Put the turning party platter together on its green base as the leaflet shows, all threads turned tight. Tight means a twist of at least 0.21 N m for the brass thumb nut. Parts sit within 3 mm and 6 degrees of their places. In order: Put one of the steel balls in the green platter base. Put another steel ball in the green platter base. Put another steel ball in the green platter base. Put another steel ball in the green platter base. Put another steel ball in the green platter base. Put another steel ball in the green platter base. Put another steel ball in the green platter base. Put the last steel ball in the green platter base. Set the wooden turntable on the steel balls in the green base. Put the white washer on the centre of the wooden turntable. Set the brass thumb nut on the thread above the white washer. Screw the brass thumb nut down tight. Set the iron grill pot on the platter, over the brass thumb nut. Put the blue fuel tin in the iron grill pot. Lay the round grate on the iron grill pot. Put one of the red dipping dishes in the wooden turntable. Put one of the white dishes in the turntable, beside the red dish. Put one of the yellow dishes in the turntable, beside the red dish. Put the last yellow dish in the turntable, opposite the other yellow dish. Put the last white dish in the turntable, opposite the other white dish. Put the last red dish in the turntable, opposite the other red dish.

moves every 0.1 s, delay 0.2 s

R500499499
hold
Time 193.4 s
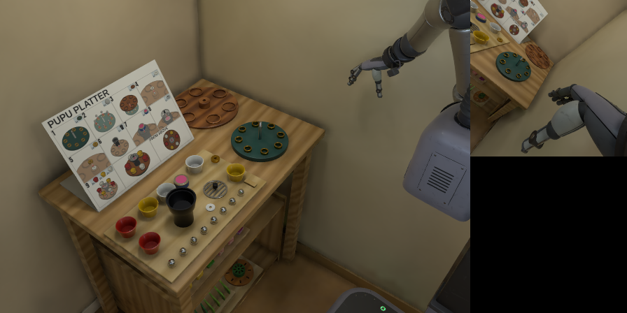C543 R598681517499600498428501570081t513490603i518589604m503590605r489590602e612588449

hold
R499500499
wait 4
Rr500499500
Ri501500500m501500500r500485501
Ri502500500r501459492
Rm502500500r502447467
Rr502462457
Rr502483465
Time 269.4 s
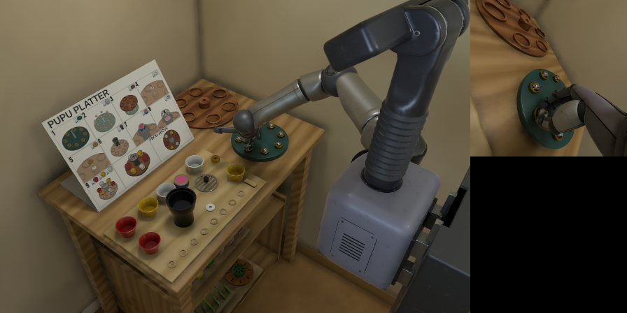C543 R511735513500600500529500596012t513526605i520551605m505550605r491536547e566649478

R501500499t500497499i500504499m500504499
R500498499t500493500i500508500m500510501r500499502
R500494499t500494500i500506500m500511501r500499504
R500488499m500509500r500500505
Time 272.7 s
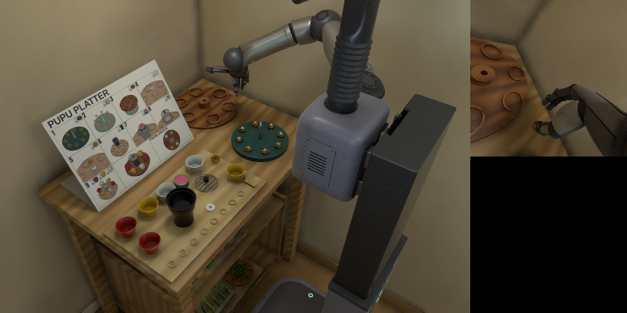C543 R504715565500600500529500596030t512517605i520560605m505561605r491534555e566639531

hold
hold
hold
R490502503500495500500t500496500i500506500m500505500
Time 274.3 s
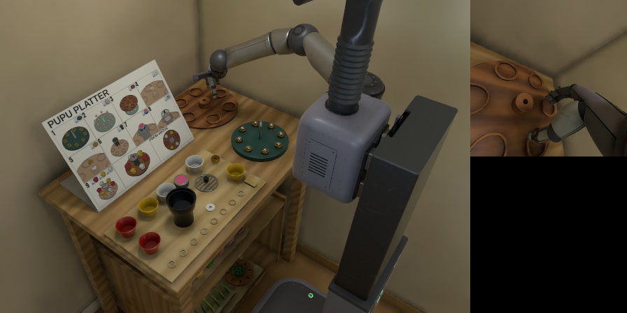C543 R477725577500600499469501595060t512503605i520576605m505575605r491534555e546651526

hold
R498503500
hold
hold
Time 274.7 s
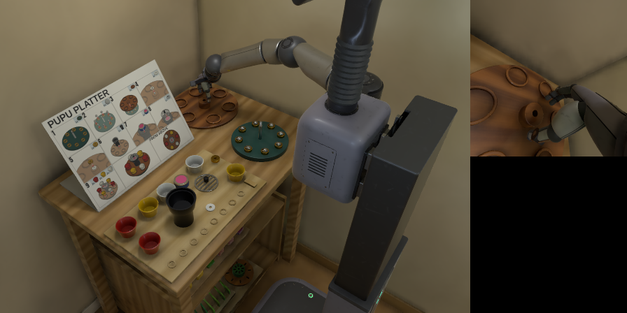C543 R472730579501600500461500592060t512503605i520576605m505575605r491534555e543656524

hold
hold
R500499498e504505501
Re507511502
Re510515502
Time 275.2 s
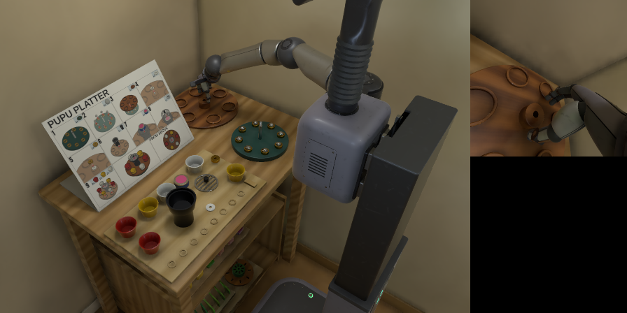C543 R472730579500600500461500592060t512503605i520576605m505575605r491534555e543656524

Re509517502
Re508517501
Re507517500
Re508517499
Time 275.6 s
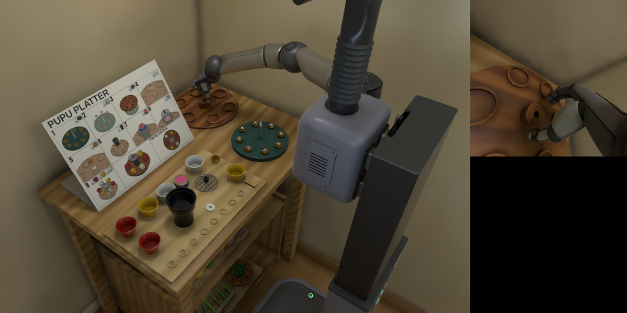C543 R472730579500600500461500592060t512503605i520576605m505575605r491534555e545661524

hold
R501499500
hold
hold
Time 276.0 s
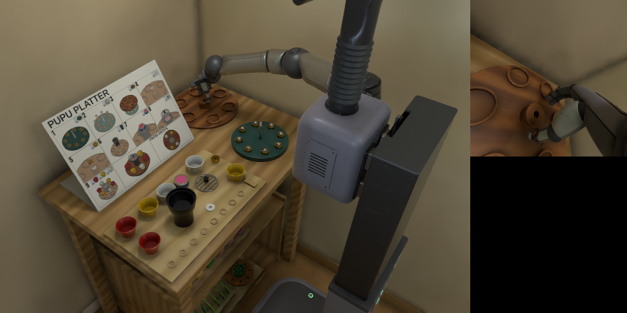C543 R472731579500600500461500592060t512503605i520576605m505575605r491534555e547665524

hold
hold
R499509498t501504500i499495500m500495500
R498519498
R498523498t500504500i500495500m500495500
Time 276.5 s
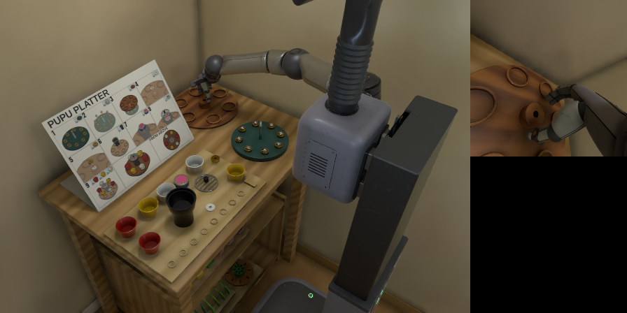C543 R472731579500600500461500592059t512503605i520575605m505575605r491534555e546666524

R499520498t500504500i500495500m500495500
R500512499t500504500i500495500m500495500
Rt500504500i500495500m500495500
Rt500504500i500495500m500495500
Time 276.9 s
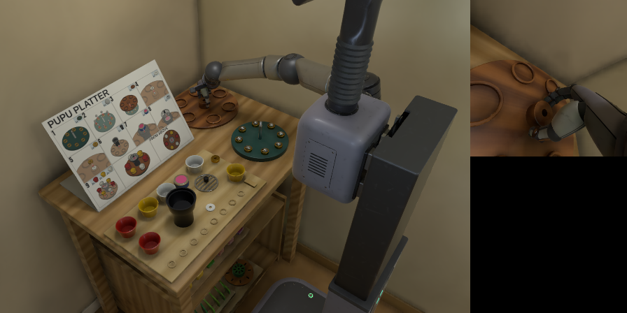C543 R472737579500600500461500592047t513508605i520568605m505568605r491534555e544669522

Rt500504500i500495500m500495500
Rt500504500i500499500m500498500
Rt500506499i500497499m500497499
Rt501521496i499490498m500491497r500500498
Rt503534489i498482496m500483494
Rt504537486i498480495m500481493r500500497
Rt504538486i498479495m500480493
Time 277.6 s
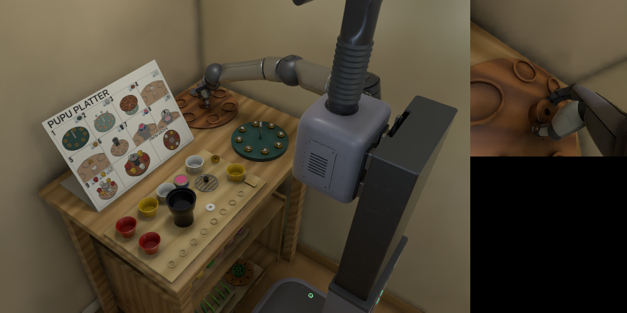C543 R472738579500600500461500592037t513514604i520564605m505563605r491534554e543669522

R500499499r500500498
Rr500500498
R500498499i497479494r500500498
R500490498
R500480498t503538485m499481493r500501498
R501466498
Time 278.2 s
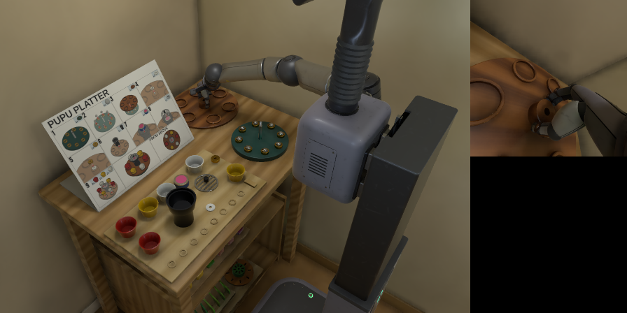C543 R472738579501600500461500592036t513514605i521563605m506562605r491534550e543669522

R503453497e519480514
R507443494r500501498
R511438491
R516437487
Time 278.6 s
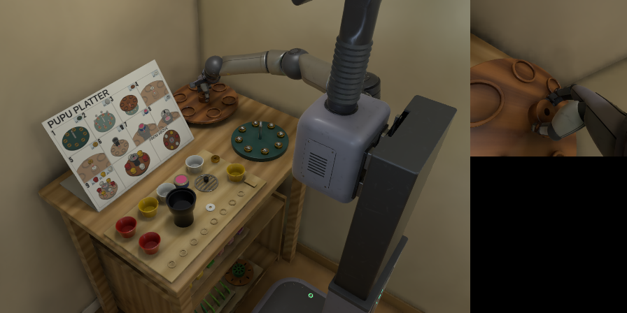C543 R473727579501600500461500592036t513514604i521563605m505563605r491535549e549664526

R520438484
R522444481
R523451481
R520461483
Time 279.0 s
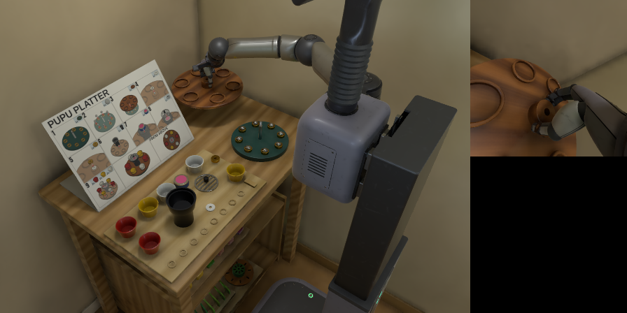C543 R478709575500600500461500592036t513514604i521563605m505563605r491536547e559655530

R516471487
R510481491
hold
hold
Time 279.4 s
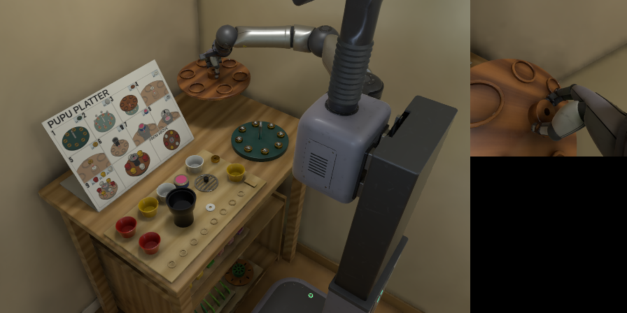C543 R483699571500600500461500592036t513514604i521563605m505563605r491536547e567651532

hold
hold
hold
hold
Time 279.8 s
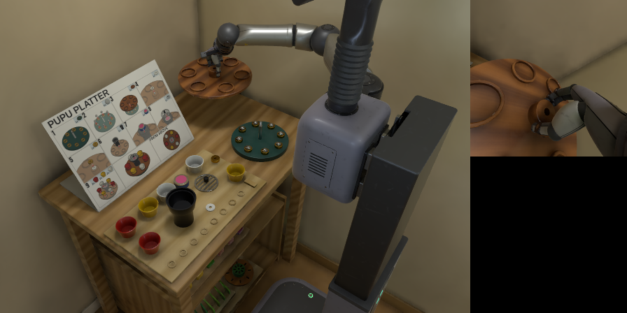C543 R484698570500600500461500592036t513514604i521563605m505563605r491536547e567650532

Re502503501
R500496497
hold
hold
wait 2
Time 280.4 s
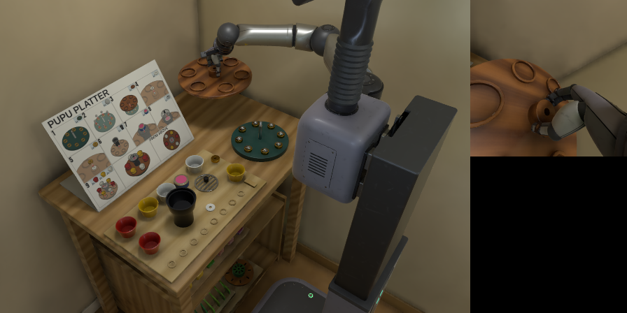C543 R483698570500600500461500592036t513514604i521563605m505563605r491536547e567651532

B497503500
B488511500
B475522500
B465531501
B460535501
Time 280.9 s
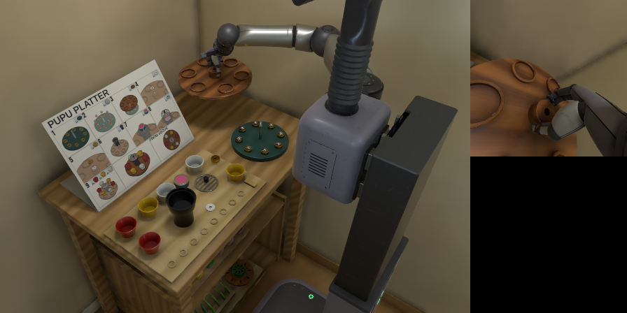C543 R484699565501600499461501592036t513514604i521563605m505563605r491536547e569651525

B461534500
B468528500
R500501503 B479519500
hold
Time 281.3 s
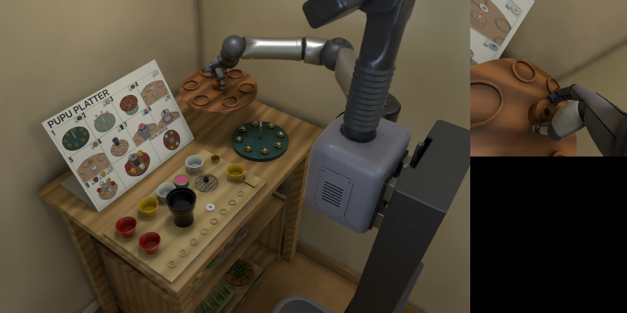C543 R489697542500600501461500592036t513514604i521563605m505563605r491536547e572651505

hold
hold
Rt505538485
hold
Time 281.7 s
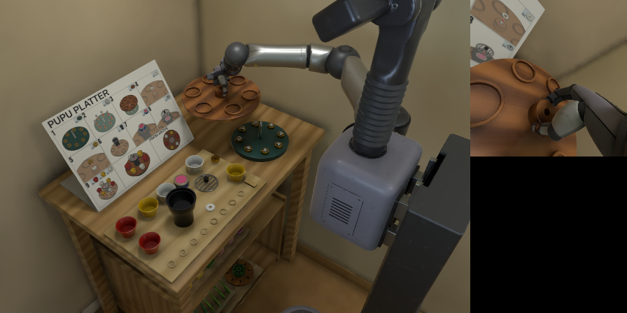C543 R489698541500600500461500592036t513514604i521563605m505563605r491536547e573651502

hold
hold
hold
hold
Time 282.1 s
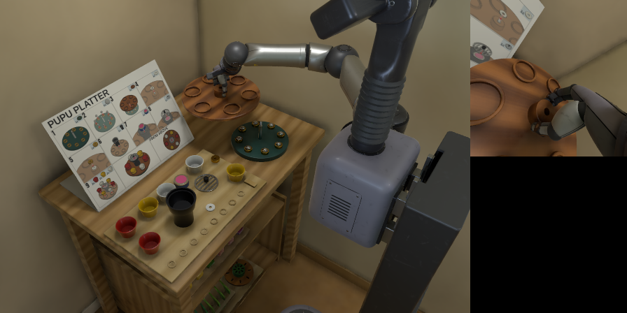C543 R489698540500600500461500592036t514514605i521563605m505562605r491536547e573651502

hold
R502497497
R508499496
R516502493
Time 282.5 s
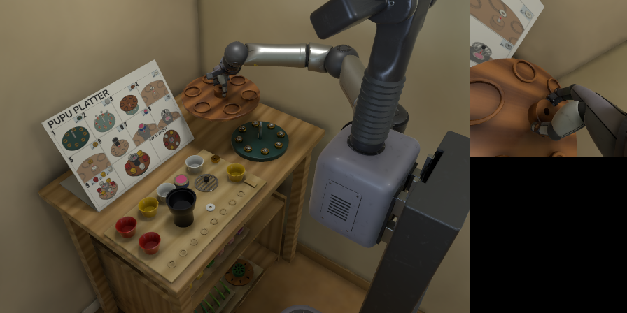C543 R489698540500600500461500592036t514514605i521563605m505562605r491536547e573651502

R526505490
R536508486500499500500
R544510483
R550512481500498500500
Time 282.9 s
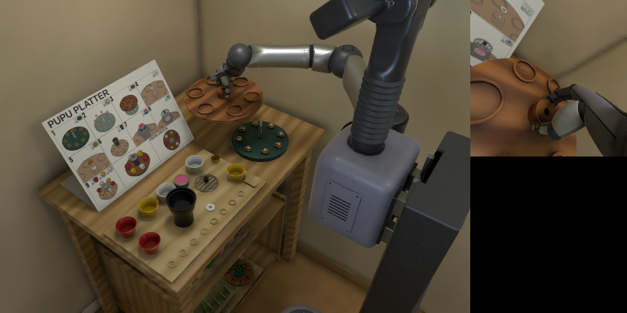C543 R494700539500600500461500592036t514514605i521563605m505562605r491536547e580651503

R552514480
R552515480
R547517481499499500500
R539518484
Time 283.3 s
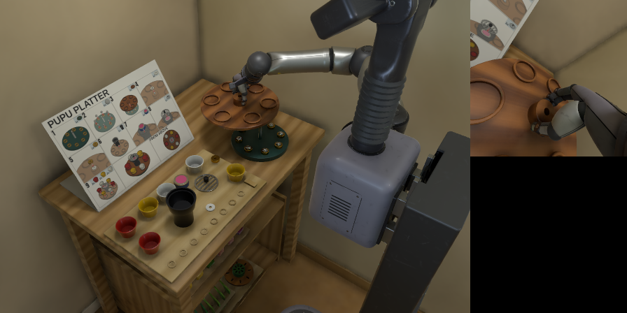C543 R509704533500600500459500591036t514514605i521563605m505562605r491536547e596652501

R528519488
R518517492t502538485
R509512495
hold
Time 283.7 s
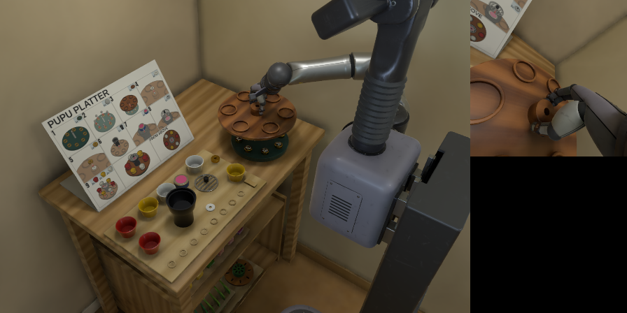C543 R521711529500600500458500591036t514514605i521563605m505562605r491536547e605653498

hold
hold
hold
hold
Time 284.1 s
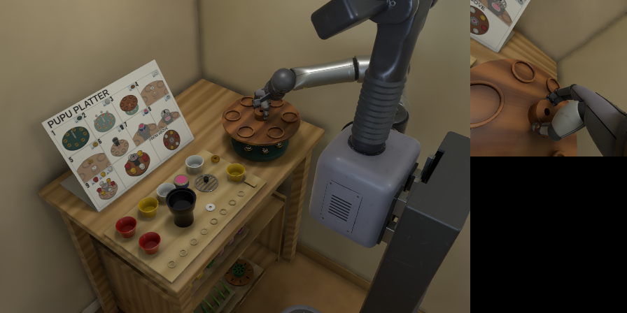C543 R522713528500600499459501591036t512514604i521563605m505563605r491536547e606653498

hold
hold
R500498500
hold
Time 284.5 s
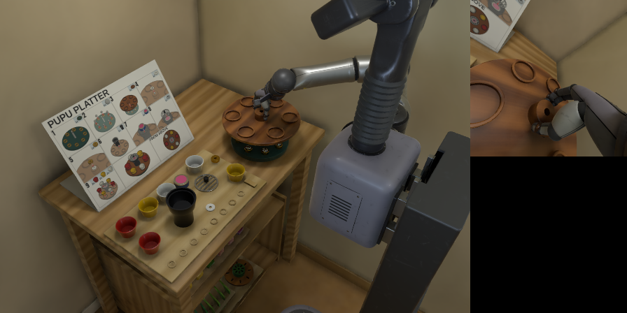C543 R522713528500600499459501591036t512514604i521563605m505563605r491536547e606653498

hold
hold
hold
hold
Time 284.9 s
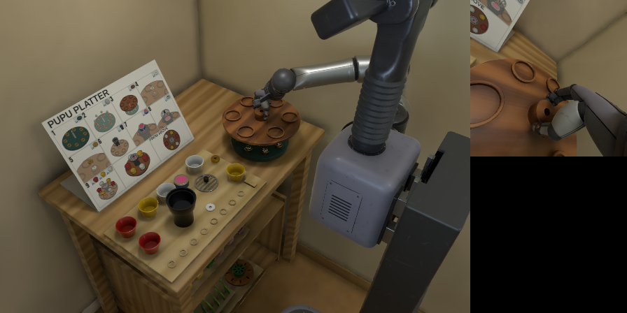C543 R522713529500600499459501591036t512514604i521563605m505563605r491536547e606653498

R499498499501500501500
R499499499
R500501499
R500503499
R500505499
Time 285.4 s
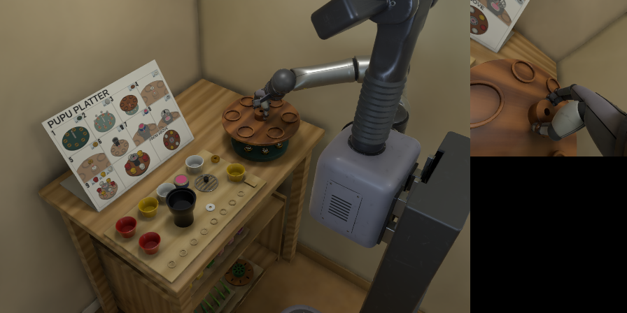C543 R522714529499600500458500591036t512514604i521563605m505563605r491536547e606653498

R500506499
R500506498t505538485
R500505499
R500505499
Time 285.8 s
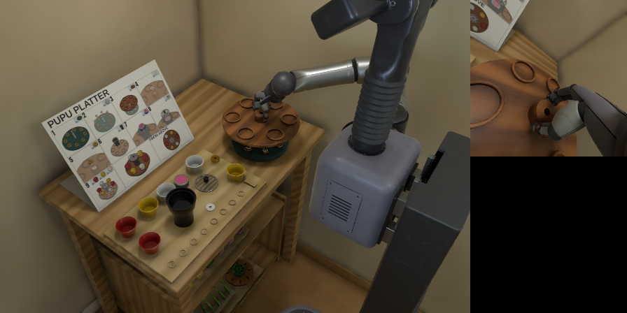C543 R522716529499600500458500591036t513514604i521563605m505563605r491536547e606653498

R500505499
R500505498
R500505498
R500505499
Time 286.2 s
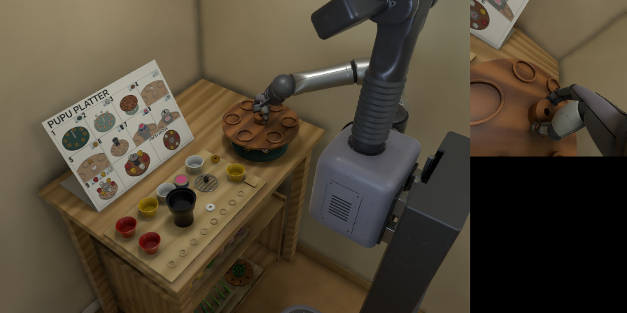C543 R522719529499600500458500591036t513514605i521563605m505562605r491536547e605654498

R500505499
R500506499
R500506499
R500506499
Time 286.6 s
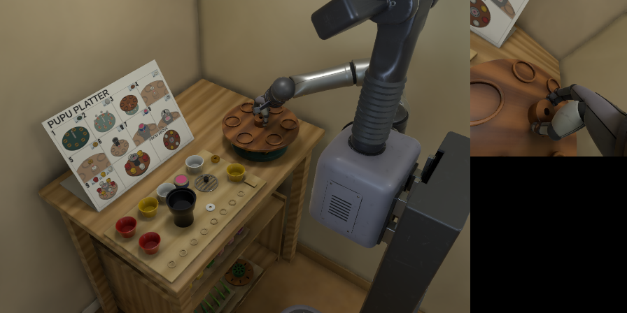C543 R522721529499600500459500591036t514514605i521563605m505562605r491536547e605654498

R500505499
R499505499
R499505499
R500505499
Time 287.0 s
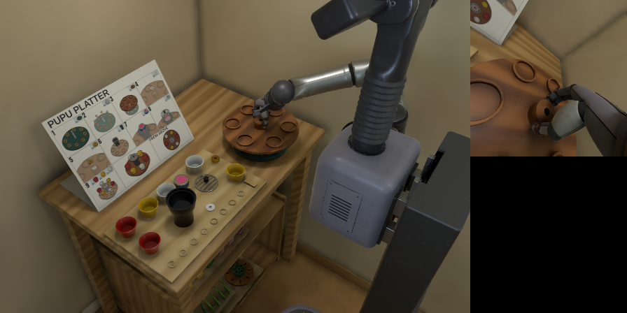C543 R522723529499600500458500591036t514514605i521563605m505562605r491536547e604655499

R500505499
R500506499
R500506499
R500506499
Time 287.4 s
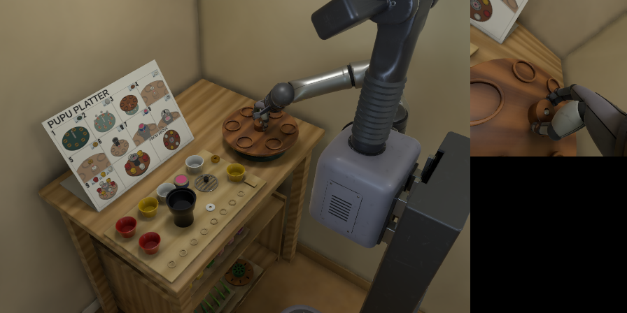C543 R522726529499600500459500591036t514514605i521563605m505562605r491536547e603655499

R500505499
R500505499e501505499
R500504499
hold
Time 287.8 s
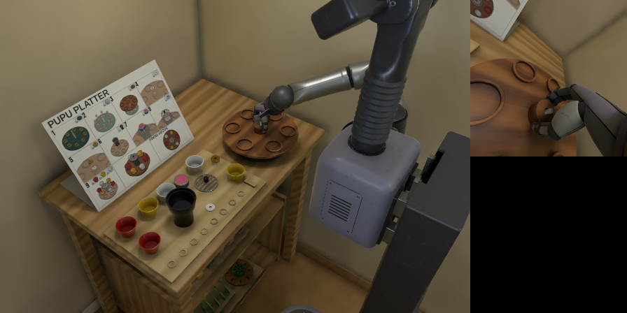C543 R522728529499600500458500591036t514514605i521563605m505562605r491536547e603656499

hold
hold
hold
hold
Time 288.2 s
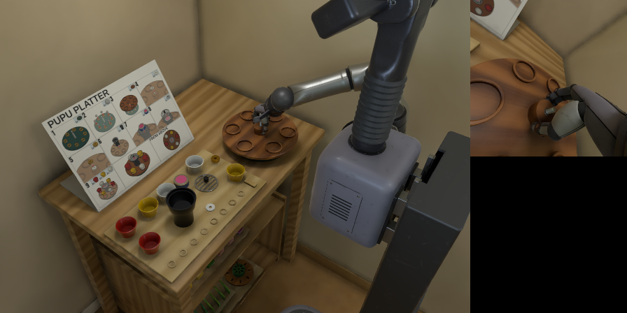C543 R522729529499600500458500591036t514514605i521563605m505562605r491536547e603657499

R499500499t501521495i498489498m500490497
Rt499500500i500499500m500499500
Rt500499500i500502500m500501500
Rt500498500i500503500m500503500
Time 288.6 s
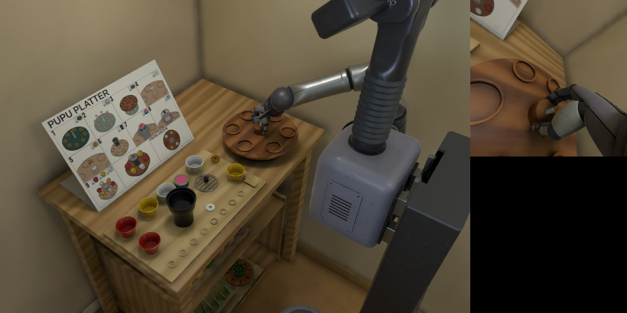C543 R522729529499600500459500591038t513513605i520563605m505563605r491536547e603657499

Rt501498500i500504500m500504500
Rt500493499i500507500m500508500r500499502
Rt500494500i500505500r500499504
Rt499497500i500502500m500503500r500498505
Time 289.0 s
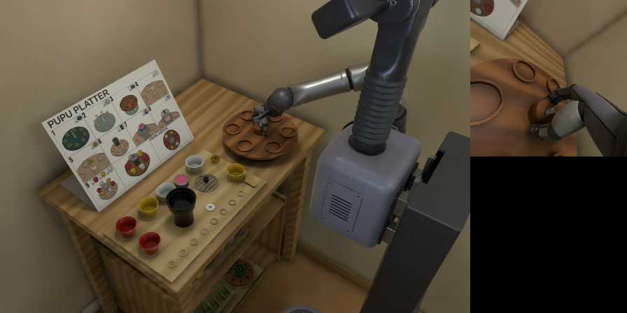C543 R522729529499600500459500591046t514509604i521568605m505567605r491536548e603657499

R500497499t499501500r500499505
R500493499i499500500r500499504
R500486499t500502500r500500503
R500477499
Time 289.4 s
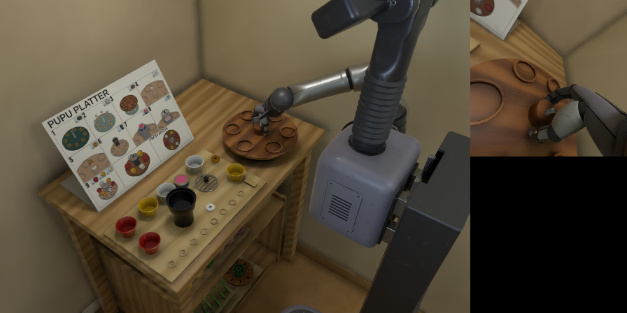C543 R522729529499600500458500591051t513507604i520571605m505571605r491534554e603657499

R500470499
R500467499
R500472499
R500482499
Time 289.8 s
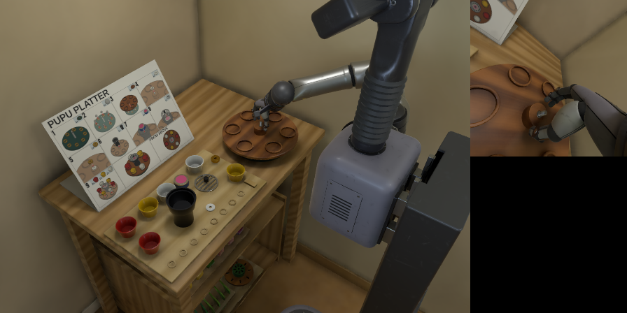C543 R522721529499600500459499591050t513508604i520571605m505571605r491534555e605655498

hold
hold
hold
hold
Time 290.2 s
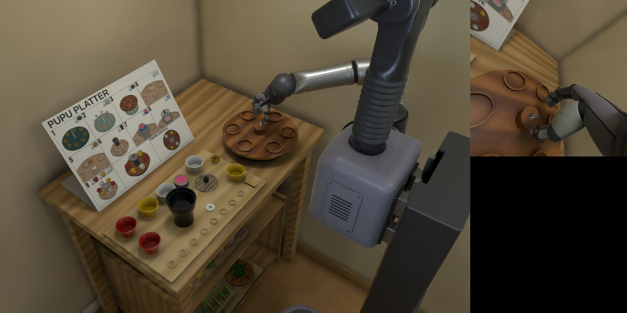C543 R522717529499600500458500591050t513508604i520571605m505571605r491534555e606654498

hold
Rt500498500i500503500m500496499
Rt500493501i498509501m499484491
Rt500486500i495514500m499469474
Rt500484499i495514498m500473466
Ri495509497m501483468
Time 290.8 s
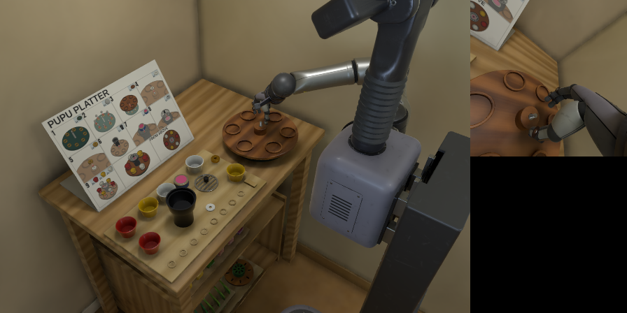C543 R522717529499600500459500591052t513503605i519577606m504560600r491534555e606654498

hold
hold
Rm500500497
hold
